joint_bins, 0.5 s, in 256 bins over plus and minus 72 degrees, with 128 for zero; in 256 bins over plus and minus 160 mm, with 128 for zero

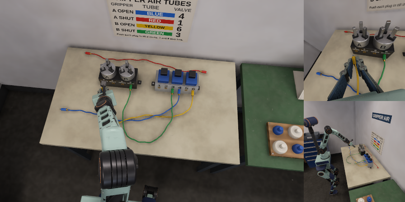R joints 22 23 38 121 60 -3 102, 596 157 150, 62 29 -73, 43 -90 1, 14. Torso joints 355. Base. Camera 141 -130 1186, 38 3 -92, 11 -99 1

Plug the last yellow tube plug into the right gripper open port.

132 145 135 131 122 91 153 0 128 128 128 128
